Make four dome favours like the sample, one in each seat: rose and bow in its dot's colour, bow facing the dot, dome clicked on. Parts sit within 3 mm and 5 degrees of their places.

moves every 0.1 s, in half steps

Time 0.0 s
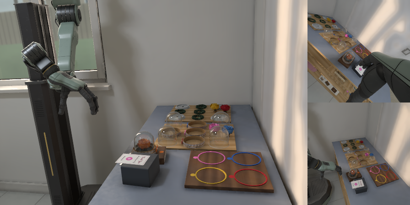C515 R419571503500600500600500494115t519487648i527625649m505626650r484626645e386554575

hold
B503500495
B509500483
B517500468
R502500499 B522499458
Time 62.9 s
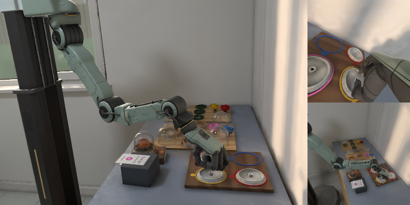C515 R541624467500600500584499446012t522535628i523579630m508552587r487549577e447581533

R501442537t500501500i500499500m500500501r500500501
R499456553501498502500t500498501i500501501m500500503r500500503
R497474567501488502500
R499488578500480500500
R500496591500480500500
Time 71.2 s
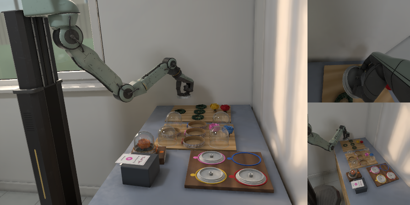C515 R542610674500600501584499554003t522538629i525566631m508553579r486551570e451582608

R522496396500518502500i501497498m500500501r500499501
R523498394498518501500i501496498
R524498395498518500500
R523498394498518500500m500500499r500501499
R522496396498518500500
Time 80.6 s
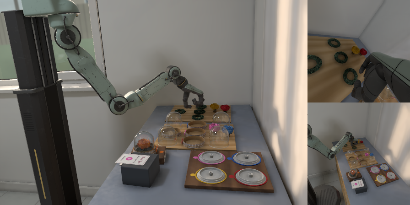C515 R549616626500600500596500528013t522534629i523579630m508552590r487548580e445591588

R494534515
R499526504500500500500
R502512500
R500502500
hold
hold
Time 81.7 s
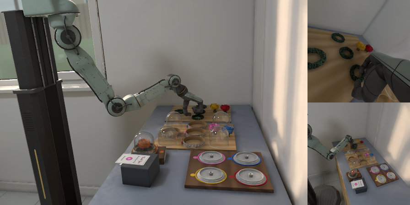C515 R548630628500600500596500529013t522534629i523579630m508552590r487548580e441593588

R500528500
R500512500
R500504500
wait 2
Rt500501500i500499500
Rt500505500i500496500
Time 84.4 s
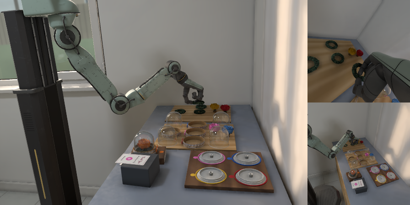C515 R549608620500600500596500529003t523540628i524570630m508553578r487550569e447590587

R511486422500520500500
R511494408500520500500
R514498396500520500500
R515500392500518500500
R513500392500518500500
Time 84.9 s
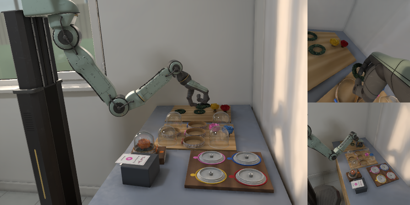C515 R552606595500600501599500511003t523540628i524570630m508553578r487550569e448591578

R513500392498518500500
R515500392498518500500
R515500390498518500500
R513500390498518500500
R513500392500520500500
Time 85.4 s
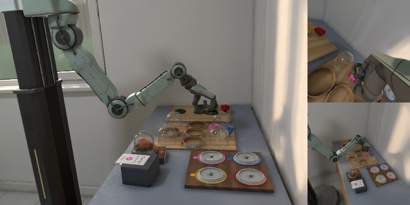C515 R556606564500600500600500493003t523540628i524570630m508553578r487550569e450590568

R512500394500520502500
R515498392498518500500
R515498392498518500500
R513500392498518500500
R513498392498518500500
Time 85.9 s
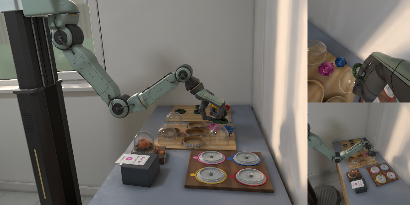C515 R560606534500600501597500476003t523540628i524570630m508553578r487550569e455585557

R513500392498518500500
R515500392498518500500
R515500392498518500500
R515498392498520500500
R513498392499520498500
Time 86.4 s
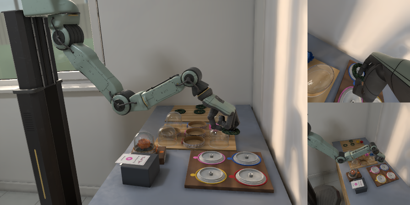C515 R563606507499600500592501461003t523540628i524570630m508553578r487550569e461577545

R513498392499518498500
R514500394498518500500
R514500396498518500500
R512504410498520500500
R510512426499520498500
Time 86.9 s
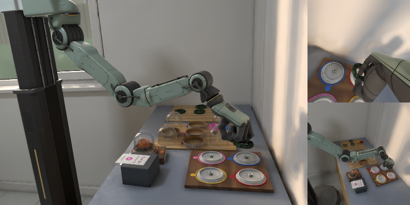C515 R567607475499600501582501443003t523540628i524570630m508553578r487550569e467564532

R508526442499514498500
R508538452
R506552468
R504560483
R503554495
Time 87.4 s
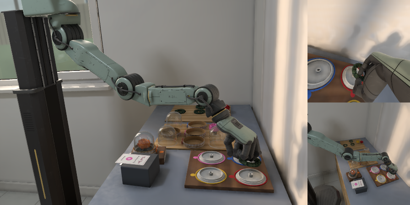C515 R568618463499600501579501438003t523540628i524570630m508553578r487550569e470555525

R502540500
R501522502
hold
hold
hold
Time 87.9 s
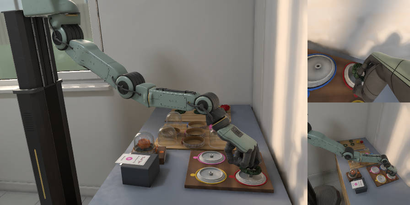C515 R569624463500600500579500438003t523540628i524570630m508553578r487550569e471554525

hold
R503508503
R505516505
R503518503
R500518502
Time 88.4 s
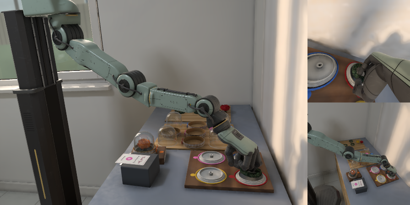C515 R569627463500600500579500438003t523540628i524570630m508553578r487550569e472553525

R500510500
hold
hold
hold
Rt500501500i501498499
Rt500499500i500499500
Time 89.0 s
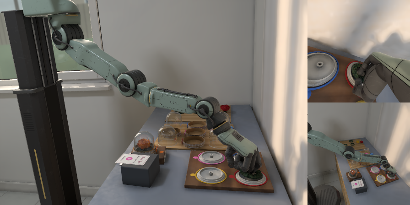C515 R569628463500600500579500438003t523540628i524570630m508553578r487550569e472552524

Ri500501500
hold
Rt500499500i500502500
Rt500498500i499503500m500500501r500500501
Rt500497500i499505500m500499506r500499505
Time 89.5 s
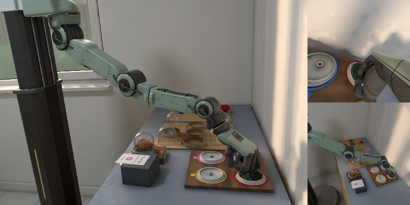C515 R569628463500600500579500438006t522538628i524572631m508553578r487550569e472552524

Rt500498500m500500507r500499507
Rm500500507r500499507
Rm500500506r500499505
R500492500r500499503
R500478500r500500502
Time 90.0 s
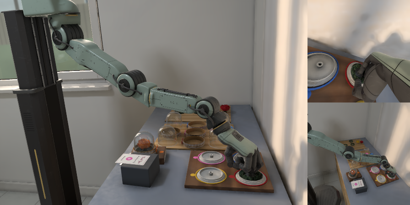C515 R569627463500600500579500438009t522536628i523576631m508552588r487548578e472553525

R500460502m500500501
R499442506m500500501
R498436518
R498438534
R496454550500494502500
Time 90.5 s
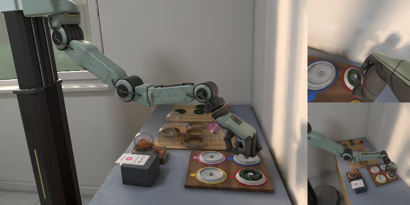C515 R569612467501600500579499438009t522536628i523576631m508552589r487549579e469560528

R496470563500486502500
R495486577502482500500
R493496593502482500500
R492502605501482502500
R492502607501484502500
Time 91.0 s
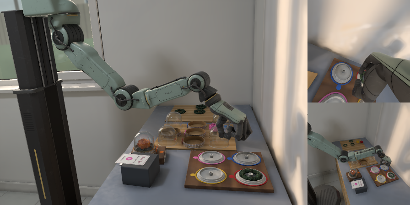C515 R567608487500600500586499449009t522536628i523576631m508552589r487549579e464572539

R493502608502484500500
R493502608502482500500
R492502607500482502500
R492504607500482502500
R493504608502482500500
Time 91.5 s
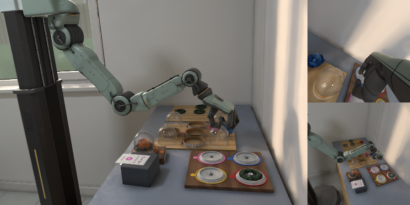C515 R565608519500600499594499465009t522536628i523576631m508552589r487549579e459581552

R494502606502484500500
R492502605502484500500
R492502605502482500500
R492502607501482502500
R492500605501482502500
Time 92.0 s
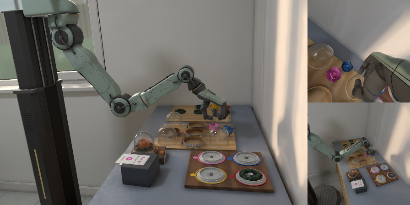C515 R563608549500600499598500481009t522536628i523576631m508552589r487549579e455586564

R492500605502484500500
R492500605502484500500
R492500605500482500500
R492502605500482500500
R492502605502484500500
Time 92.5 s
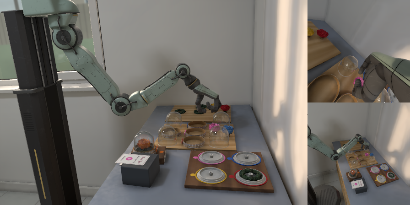C515 R561609578500600499600500497009t522536628i523576631m508552589r487549579e453588574

R492500605502484500500
R492500605502482500500
R493500603502482500500
R493500603502484500500
R492502605500484500500
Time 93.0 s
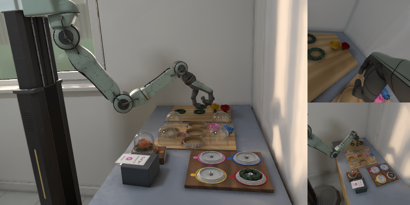C515 R559609608500600500599500513009t522536628i523576631m508552589r487549579e453587584

R492500605500484500500
R492500605502484499500
R492500605502482499500
R490500605502482500500
R493502595502484500500
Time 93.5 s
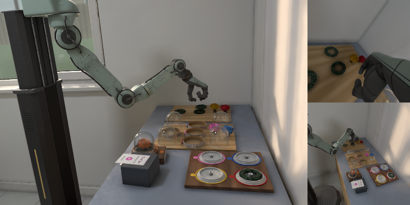C515 R556609637500600500596500529009t522536628i523576631m508552589r487549579e455584595

R495512577500484500500
R496526559500488498500
R496546542502494499500
R498554524
R498546510
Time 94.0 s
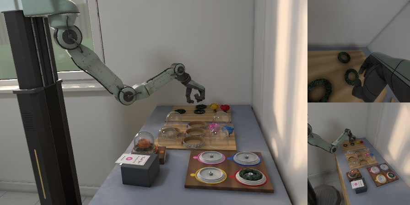C515 R555617652500600500593500538009t522536628i523576631m508552589r487549579e454583601

R498530501
hold
hold
hold
hold
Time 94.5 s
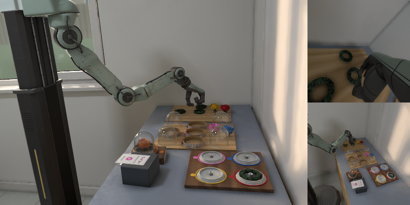C515 R555622653500600500593500538009t522536628i523576631m508552589r487549579e453583600

R502514499t500497500i500503500
R502528499
R500540500
R498546500
R498540500
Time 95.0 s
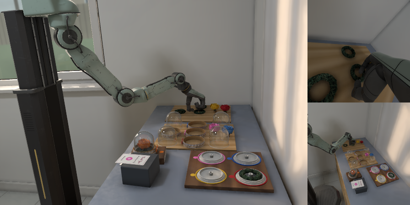C515 R555631653500600500593500538013t522533628i523579631m508552589r487549579e452584600

R500528500
R500516500
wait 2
Rt500501500i500498500
Rt500505500i500495500
hold
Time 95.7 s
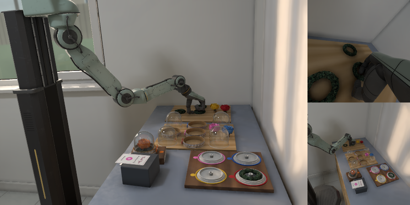C515 R555634653500600500593500538011t522535628i523577631m508552589r487549579e452585599

Ri501495500
Ri501495500
Rt500501500i501495500
Rt500502500i500495500
Rt500503500i500495500
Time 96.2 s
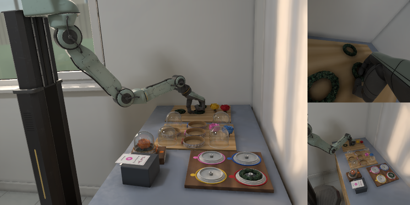C515 R555634653500600500593500538003t522539629i525570631m508552589r487549579e452585599

Rt500499499i500499499
Rt500502498i500498498m500500497r500500497
R500498500m500500496r500500496
R500484500t501504499i501497499
R500468500m500500496r500500497
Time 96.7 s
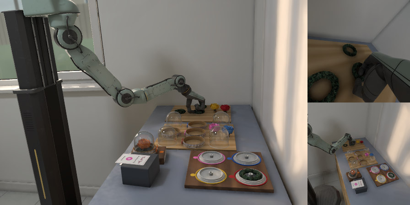C515 R555633653500600500593500538003t522539628i524569630m508552586r487549576e452585599

R500456500m500500496r500500497
R500448500t500503499i500496498m500500496r500500497
R500444498m500500496r500501497
R501444496
R502446490m500501497r500501498
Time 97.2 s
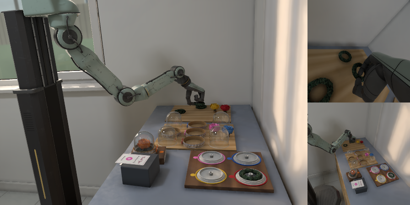C515 R555619652501600500593499538002t523539628i524569631m508553580r487550571e454583600

R502448482
R503456472500500502500r500501498
R504464460500502502500
R508474442500508502500
R510484428500514500500
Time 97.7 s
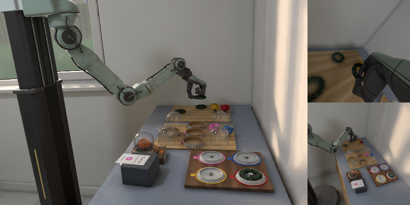C515 R556608645500600500593500536003t523539628i524569631m508554578r487551569e456582597

R512492412500516500500
R513498400500514502500
R514500394500512500500
R512500394498512500500
R512500394498514501500
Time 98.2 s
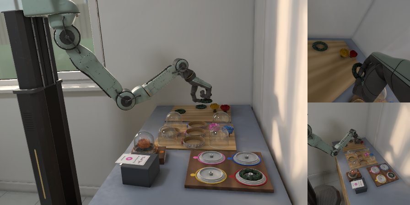C515 R560606615500600500597500522003t523539628i524569631m508554578r487551569e455585586

R514498396500514500500
R514500396500514500500
R514500394498514500500
R514500396498514500500
R514500396500514500500
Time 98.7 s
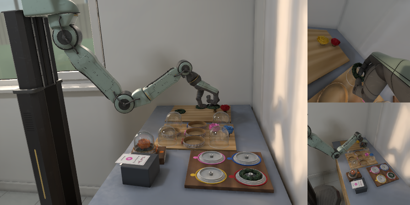C515 R564606586500600500600500509003t523539628i524569631m508554578r487551569e456586576

R514500396500512500500
R514500394498512500500
R514498394498514500500
R512498396500514500500
R512500396500514500500
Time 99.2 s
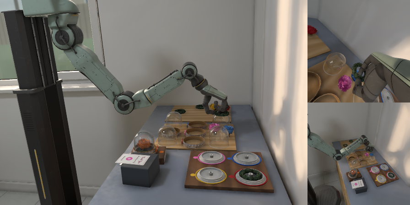C515 R567606557500600501600500496003t523539628i524569631m508554578r487551569e459583564

R514500394498514500500
R514500394498514500500
R512500396498514500500
R514498396498512500500
R514498396498512500500
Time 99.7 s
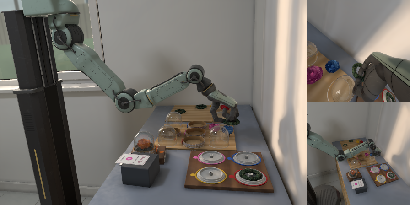C515 R571606527500600500599500484003t523539628i524569631m508554578r487551569e463577552

R514498396498514500500
R513500398498514500500
R510506410499516498500
R508514426500516498500
R508528444
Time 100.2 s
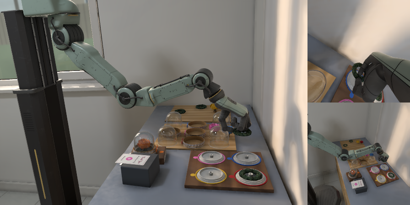C515 R574608501500600501595500470003t522539628i524569631m508554578r487551569e468569541

R507542456498502500500
R503554472
R502558484
R501552494
R500538500
